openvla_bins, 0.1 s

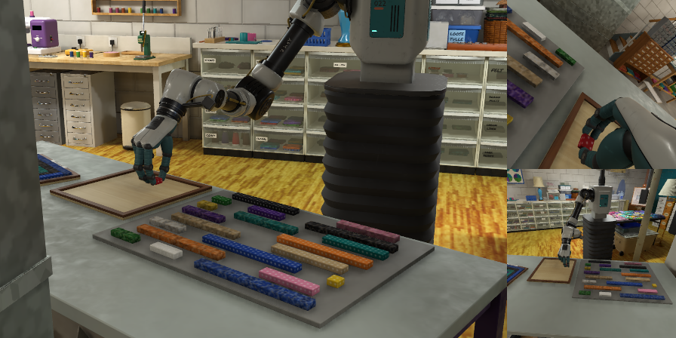R -223 18 1467, -2 97 26, -64 18 -74, 18, tips 16 30 124, 24 62 126, 7 63 125, -10 41 57, -22 42 52. Base. Camera 1316, 0 -96 -27

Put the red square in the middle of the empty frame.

116 127 140 128 128 128 9 128 128 128 128 128 128 128 128 128 128 128 128 128 128 128 128 128 128
